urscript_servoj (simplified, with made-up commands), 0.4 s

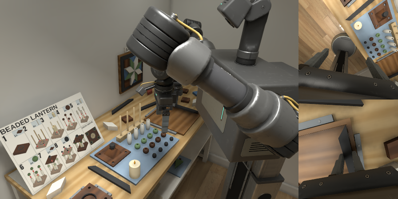R joints 15 108 -93 109 -12 -1 -51, 94 -652 40, 0 0 -100, -64 -77 0, 24. L joints 124 -3 -92 124 -67 26 -138, 316 -19 333, 0 0 -100, 0 -100 0, 110. Torso joints 786. Base. Camera 457 646 779, -12 -87 -47, -99 12 3
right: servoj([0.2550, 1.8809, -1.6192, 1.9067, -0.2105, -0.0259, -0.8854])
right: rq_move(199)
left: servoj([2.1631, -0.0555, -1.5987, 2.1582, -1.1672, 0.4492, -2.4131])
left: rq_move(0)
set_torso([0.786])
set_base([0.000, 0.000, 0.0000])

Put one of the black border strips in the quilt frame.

right: servoj([0.2517, 1.8494, -1.6300, 1.8828, -0.1969, -0.0344, -0.8857])
right: rq_move(255)
set_base([0.000, 0.000, 0.0001])
